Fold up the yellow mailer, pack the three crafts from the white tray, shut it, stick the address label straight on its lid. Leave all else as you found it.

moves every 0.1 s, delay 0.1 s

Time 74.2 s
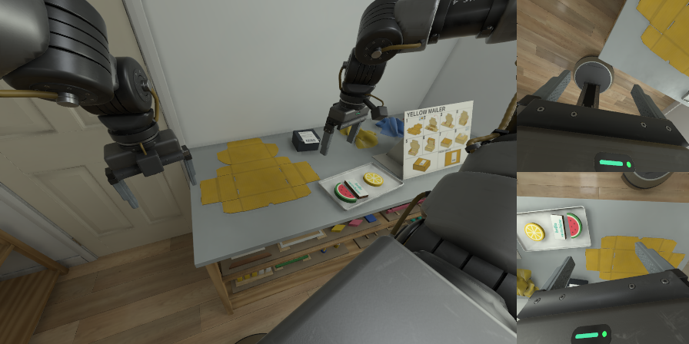C542 R559578367500600500416500446110e602495323 L449574317500600500584500554110e431479255 E467541

hold
R500498500 L500498500
R500492500e500492500 L500492500e500492500
R500484500e500484500 L500484500e500484500
R500477499e500478500 L500477499e500478499
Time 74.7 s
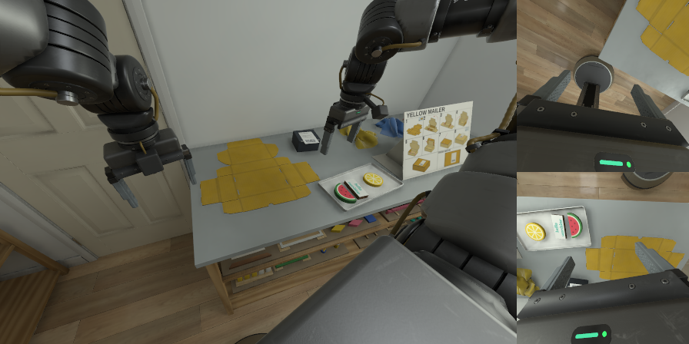C542 R559577367500600500416500446110e602496323 L449574317500600500584500554110e431480255 E467541

R500472499e499476498 L500473499e501476497
R499473499e499476498 L499473499e500476498
R500478500e500478500 L499477500e500478500
R500479500e500478500 L500479500e500479501
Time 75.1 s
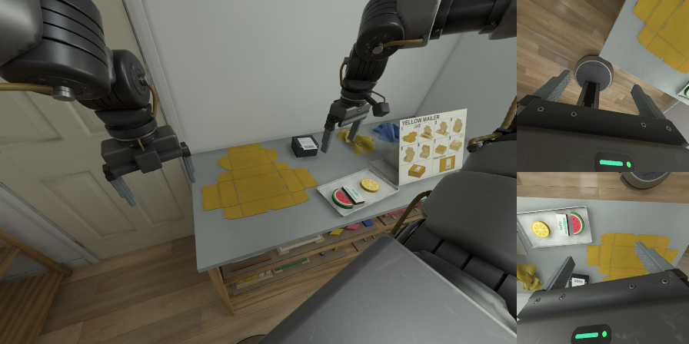C542 R559576367500600500416500446110e602494322 L449572317500600500584500554110e431478254 E467541

R500479500e500478500 L500479500e500479501
R500478500e500478500 L500479500e500478500
R500478499e500478500 L500478499e500478500
R500478500e500478500 L500478499e500478500
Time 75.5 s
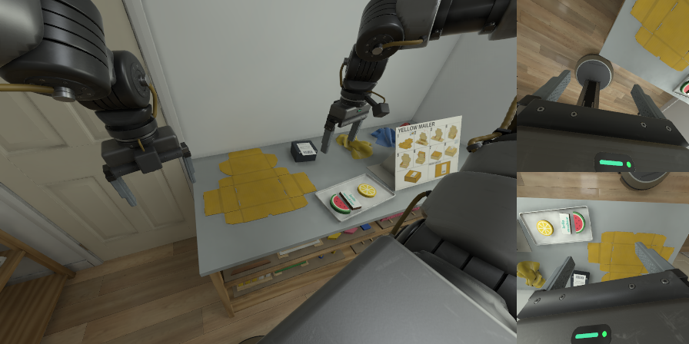C542 R559576367500600500416500446110e602494322 L449572317500600500584500554110e431478254 E467541

R500480500e501480501 L500480500e499479501
R500486500e501483503 L500486500e499481503
R499493500 L500493500
hold
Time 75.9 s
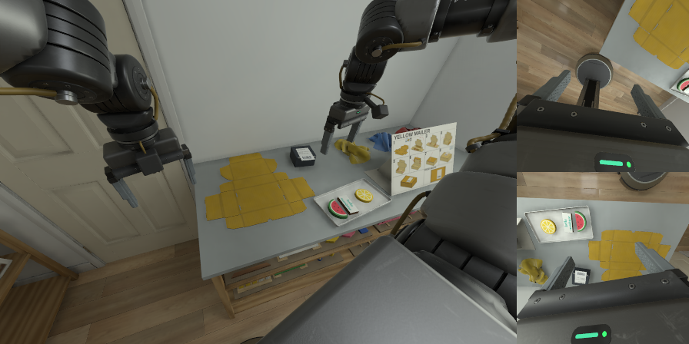C542 R559578367500600500416500446110e602495323 L449574317500600500584500554110e431479255 E467541

R500500500
hold
hold
hold
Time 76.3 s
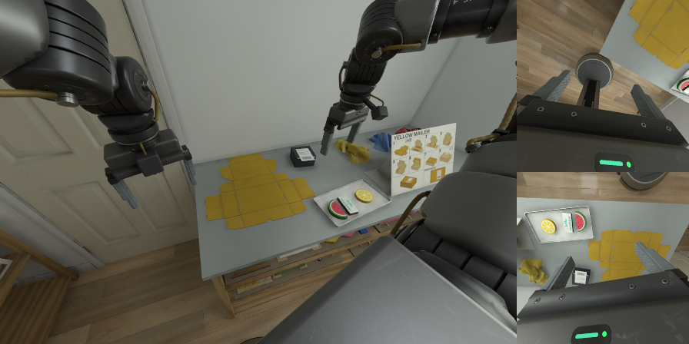C542 R559578367500600500416500446110e602495323 L449574317500600500584500554110e431479255 E467541

B500500499
B500500495
B500500488
L500500500 B500500482
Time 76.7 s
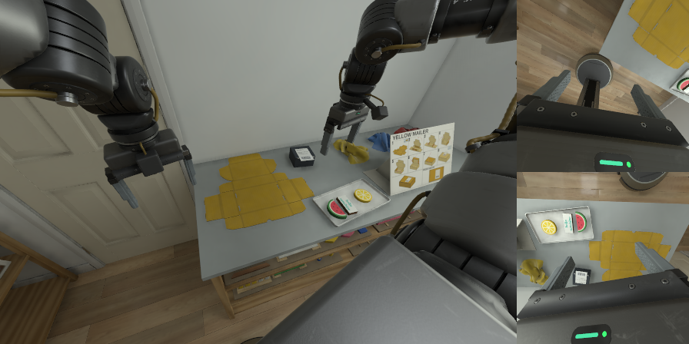C542 R559578367500600500416500446110e602495323 L449574317500600500584500554110e431479255 E467541

B500500476
B500500470
R501500499 L501500500 B500500464
B500500459
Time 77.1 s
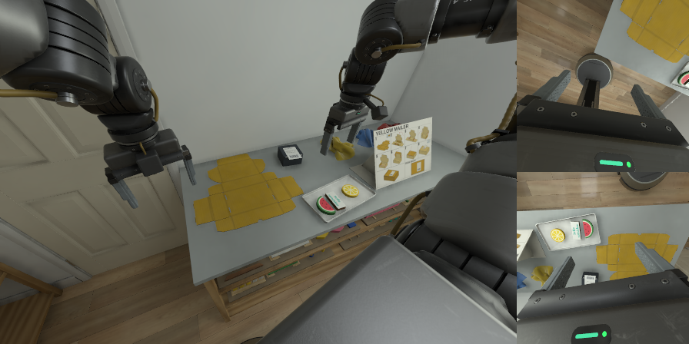C542 R559578367500600500416500446110e601495324 L449574317500600500584500554110e431479254 E467541

B500500454
L501499500 B500500448
R501499500 B500500444
B500500439
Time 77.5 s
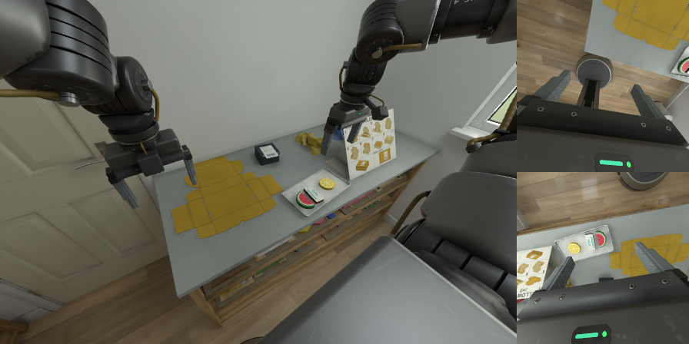C542 R560578367500600500416500446110e602495323 L450574317500600500584500554110e431479255 E467541

B500500435
R501500499 B500500431
B500500427
B500500424
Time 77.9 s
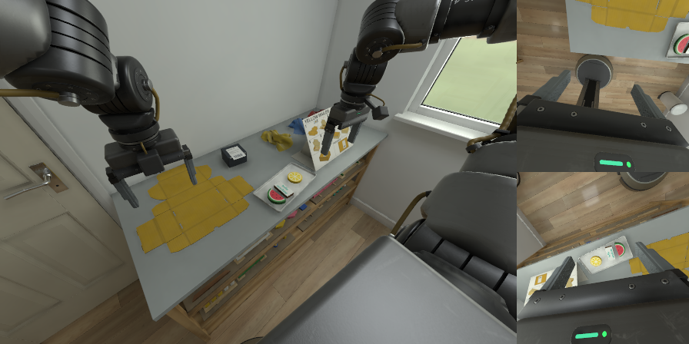C542 R560578367500600500416500446110e603495322 L450574317500600500584500554110e431479255 E467541

B500500421
B500500418
B500500416
L501500499 B500500415
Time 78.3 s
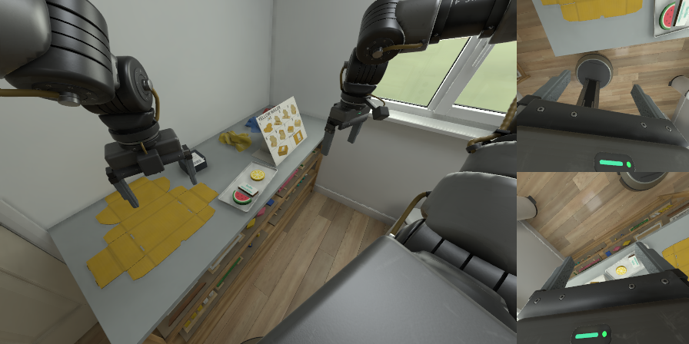C542 R560578367500600500416500446110e602495322 L450574317500600500584500554110e431479255 E467541

R500499499 B500500413
B500500413
B500500413
B500500411
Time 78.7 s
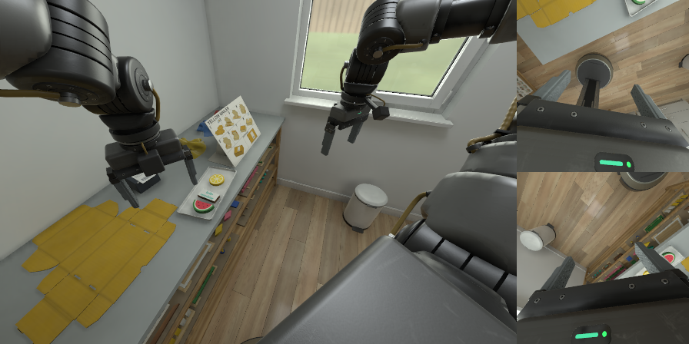C542 R560578367500600500416500446110e599495326 L450574317500600500584500554110e430479253 E467541

B500500413
B500500413
B500500414
B500500417
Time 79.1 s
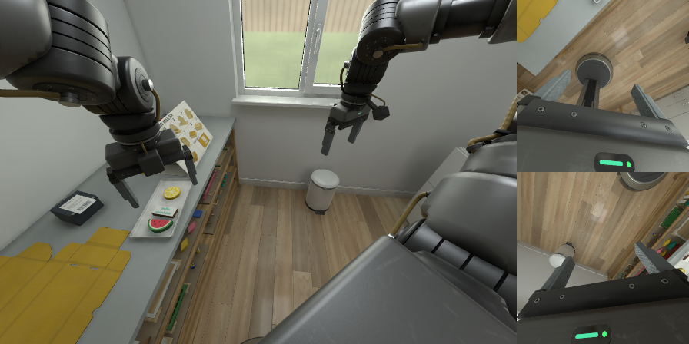C542 R560578367500600500416500446110e602495322 L450574317500600500584500554110e431479255 E467541

B500500419
B500500422
B500500423
B500500427
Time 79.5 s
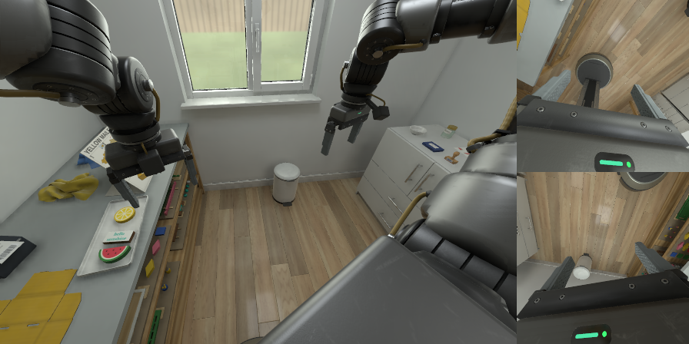C542 R560578367500600500416500446110e599495325 L450574317500600500584500554110e430479253 E467541

B500500431
B500500435
B500500439
B500500445
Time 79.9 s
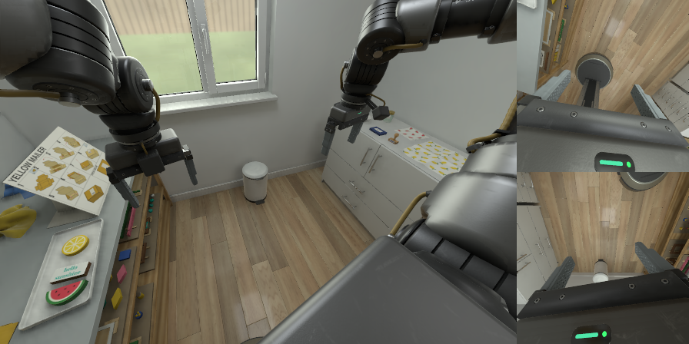C542 R560578367500600500416500446110e602495322 L450574317500600500584500554110e431479255 E467541

B500500449
R499500500 B500500455
R498500500 B500500460
B500500465
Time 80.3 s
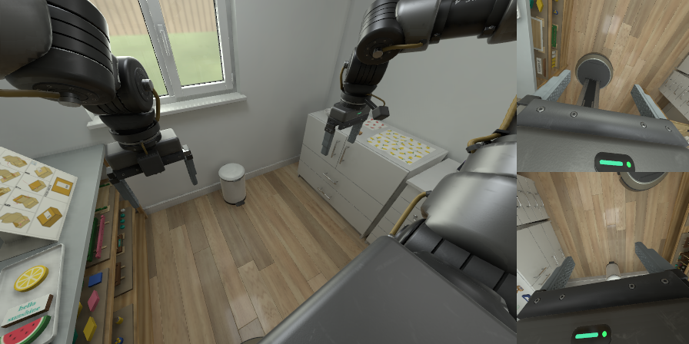C542 R560578367500600500416500446110e602495323 L450574317500600500584500554110e431479255 E467541

L498500500 B500500472
B500500477
B500500483
R498499500 L499500499 B500500489
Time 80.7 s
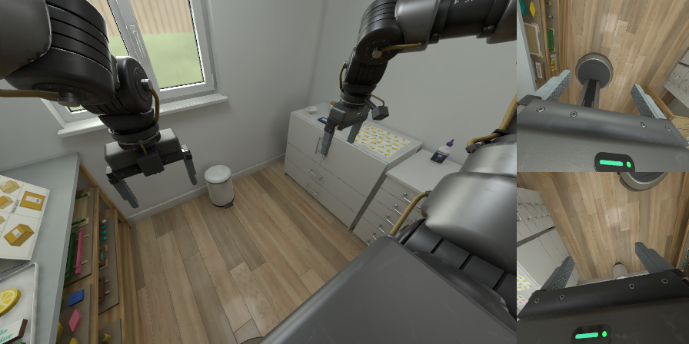C542 R560578367500600500416500446110e602495323 L449574317500600500584500554110e431479255 E467541

hold
B508500499
B523500500
B538500500
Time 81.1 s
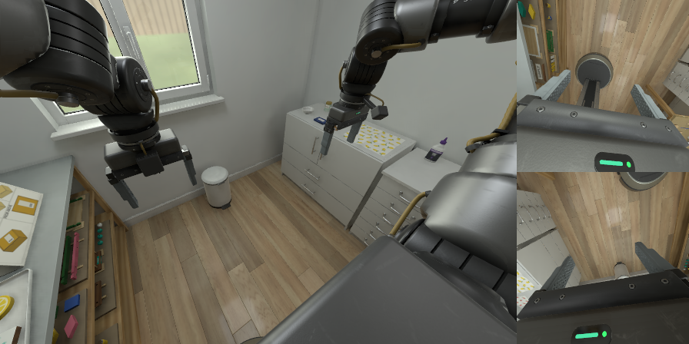C541 R559577368500600500416500446110e602495323 L449574317500600500584500554110e431479256 E467541

B546500501
B547500501
B538500501
B522500500
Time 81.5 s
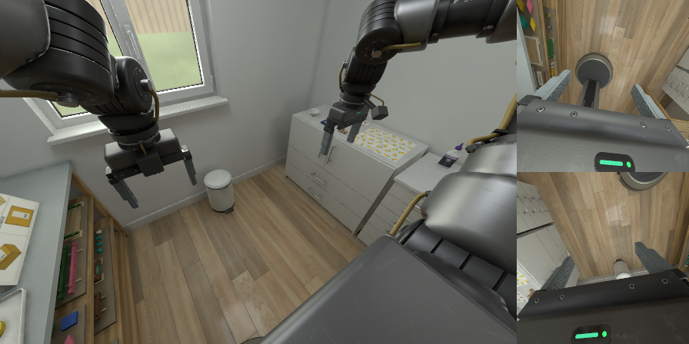C542 R560578367500600499416500446110e604494319 L450575317500600499584500554110e433479251 E467541

B508500501
L506495489 B500500506
B498500514
B499500522
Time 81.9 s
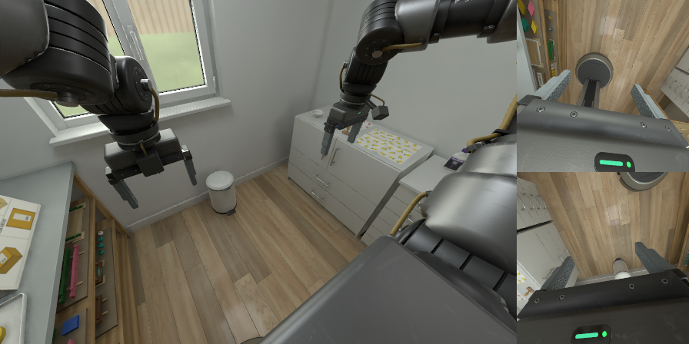C541 R559577368499600500416500446110e601495324 L449573317500600500584500554110e430479257 E467541

R495502505 B500500529
R494503506 B501500536
L497501501 B501500543
B500500549
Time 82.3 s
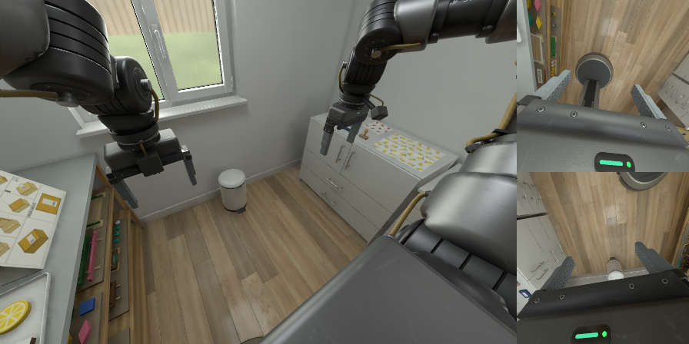C542 R559578367500600500416500446110e602495322 L449574317500600499584500554110e431479254 E467541

R501497496 B499500555
B499500560
B500500566
R498501502 L498501502 B500500570
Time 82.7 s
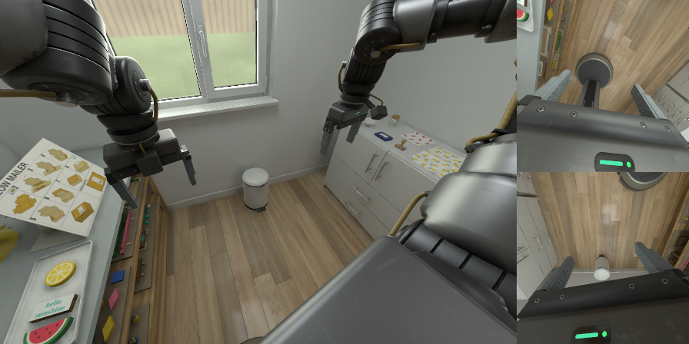C542 R559578367500600500416500446110e601495324 L449574317500600500584500554110e430479255 E467541

B500500574
B500500578
B500500581
R499499498 B500500583
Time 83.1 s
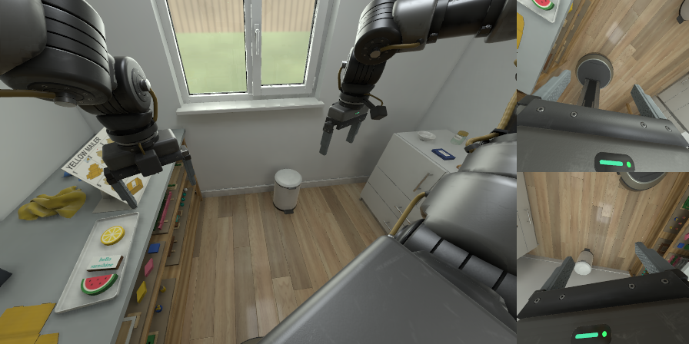C542 R559578367500600500416500446110e601495323 L449574317500600500584500554110e431479255 E467541

R499500500 B500500585
B500500587
B500500586
B500500586
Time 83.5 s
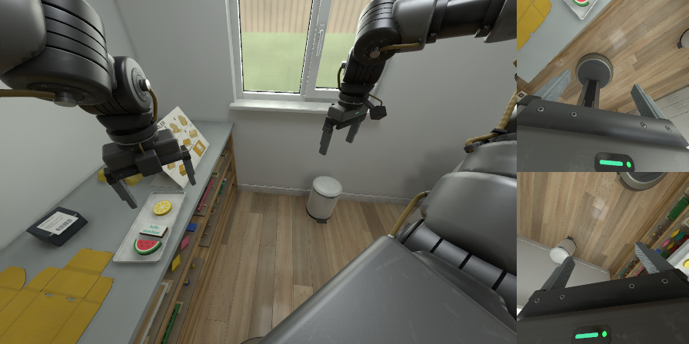C542 R559578367500600500416500446110e601494323 L449574317500600500584500554110e431479254 E467541

B500500586
B500500585
B500500582
B500500580
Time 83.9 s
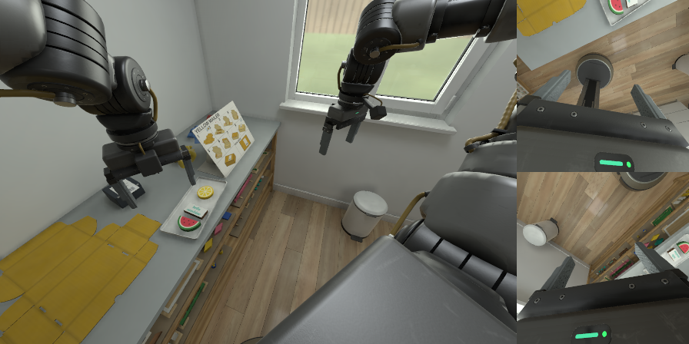C542 R559578367500600500416500446110e601494323 L449574317500600500584500554110e431479255 E467541

B500500575
B500500571
B500500567
B500500563
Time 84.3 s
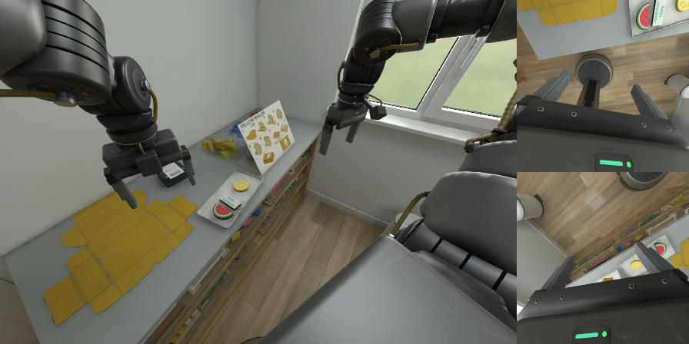C542 R559578367500600500416500446110e601494323 L449574317500600500584500554110e431479255 E467541

B500500556
R501500499 B500500551
B500500545
B500500538
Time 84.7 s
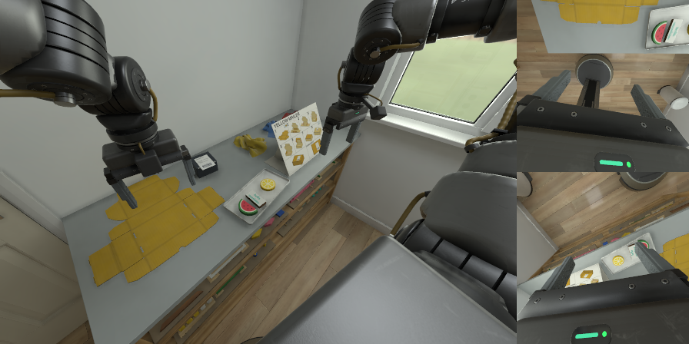C542 R559578367500600500416500446110e602495323 L449574317500600500584500554110e431479255 E467541

L501500500 B500500532
R501500500 L501500500 B500500524
B500500516
R502500500 L502499500 B500500509
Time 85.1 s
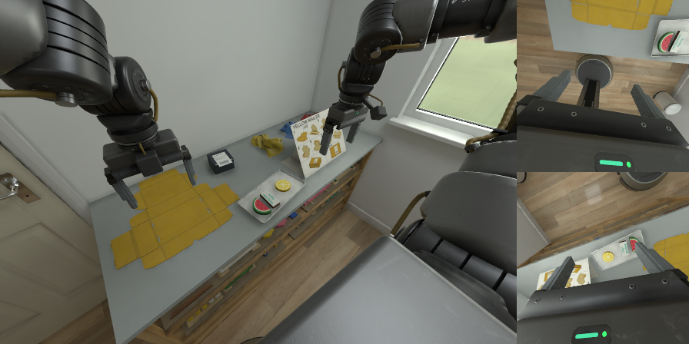C542 R559578367500600500416500446110e602495323 L449574317500600500584500554110e431479255 E467541

R502500499
hold
L500500500
hold
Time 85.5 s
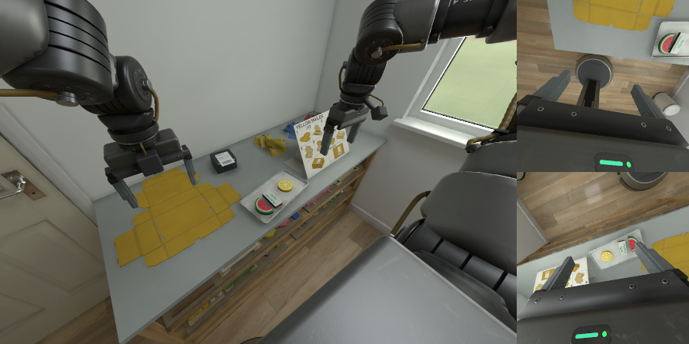C542 R559578367500600500416500446110e602495323 L449574317500600500584500554110e431479255 E467541

hold
E507502
E529506
E557513
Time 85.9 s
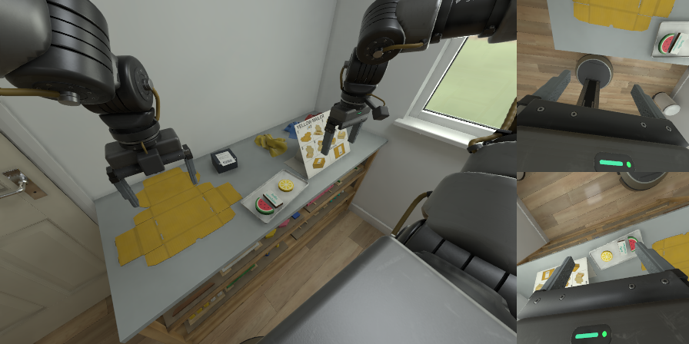C542 R564578365500600500414500448110e605495320 L452574319500600500586500552110e432479257 E469542

E577517
E577518
E555512
hold
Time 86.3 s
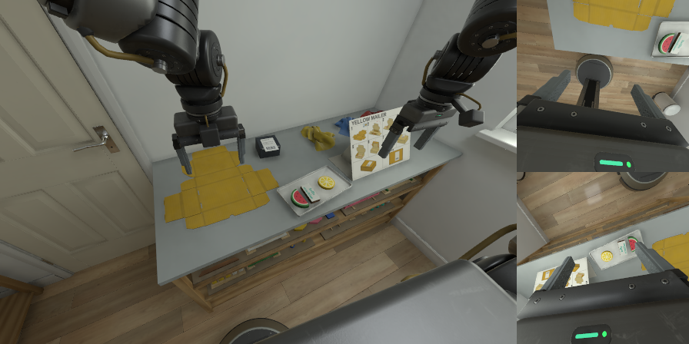C546 R598576343500600500404500474110e626493288 L478572329500600500596500526110e442477275 E485545

hold
hold
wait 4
R501500499
R503501498
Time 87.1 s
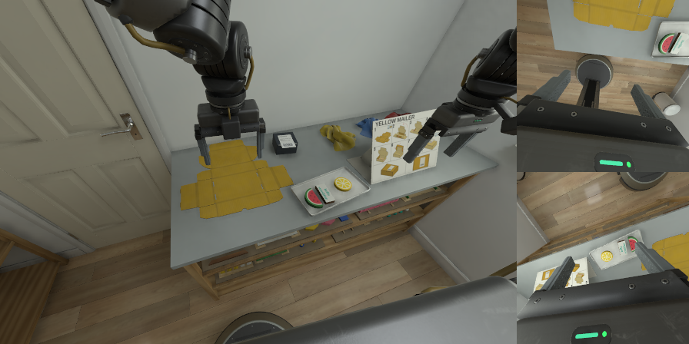C546 R606576337500600500402500480110e630493280 L485572330500600500598500520110e446477279 E489546

R506503497501499501500
R510506496502498502500
R513509494502497502500
R515512492502497503500e515513486
